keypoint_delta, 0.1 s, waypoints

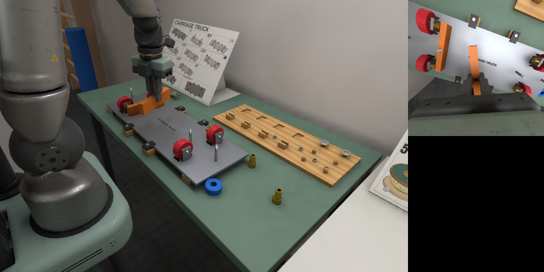R -149 322 713, 0 100 0, 89 0 -46, 15. Base. Camera 423, 1 55 84, 100 -1 0

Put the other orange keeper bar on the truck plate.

R538499464508500501492500501 B500499500
